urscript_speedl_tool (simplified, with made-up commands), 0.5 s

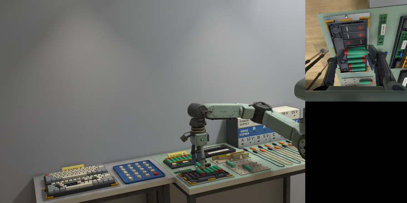R 183 587 1588, 0 100 0, -27 0 96, 64. Camera 1453, -1 18 98, 100 6 0

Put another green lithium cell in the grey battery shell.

speedl(in_tool([0.027, -0.004, 0.018, 0.01, -0.01, -0.11]), a=5)
rq_move(128)
